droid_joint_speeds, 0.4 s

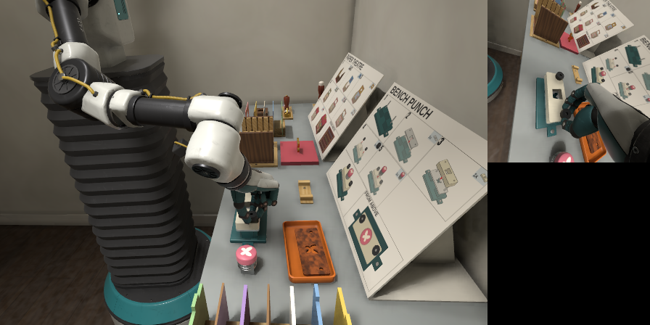R joints 19 45 61 77 -78 -76, 428 -497 69, -1 0 -100, 62 79 -1, 15, tips 14 32 124, 25 63 125, 6 61 125, -10 40 61, -21 40 55. Torso joints 451. Base. Camera 439 -998 460, -3 88 -47, 100 0 -7

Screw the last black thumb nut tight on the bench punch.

[-0.71, 0.11, 0.83, -0.63, 0.95, 1.93, 0.99, 0.002, -0.002, 0.001, -0.002, -0.001, 0.002, 0.000, 0.000, 0.000, 0.000, 0.002, -0.006, -0.002, 0.001, -0.005, 0.000, 0.000, 0.000, 0.000]
